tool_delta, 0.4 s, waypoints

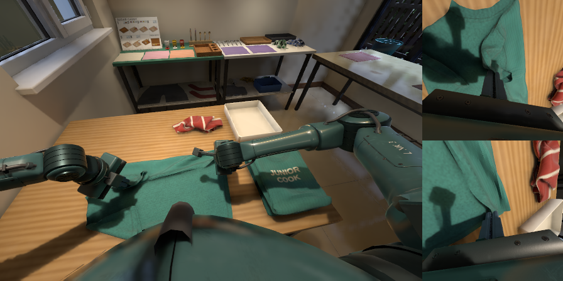R 29 479 359, -9 83 55, -7 -56 83, 2. L -286 452 246, 5 95 31, 35 -30 88, 3. Base. Head -10 46. Camera 1312, 0 72 69, 100 0 0

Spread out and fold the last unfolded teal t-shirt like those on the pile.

R500532497523498500498 L525566462511503481499 B500500500
